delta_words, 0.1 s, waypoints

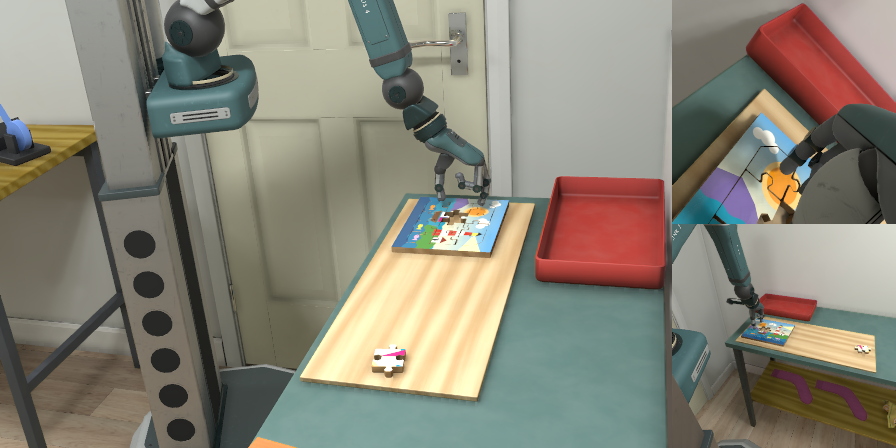R 172 653 1488, -8 100 1, 94 8 -32, 40, tips 15 9 124, 15 84 125, 7 43 74. Camera 699, -4 42 91, 99 10 0

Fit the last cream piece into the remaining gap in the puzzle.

R up 1 tipright 1 open 1t500500500i500501500m500500499
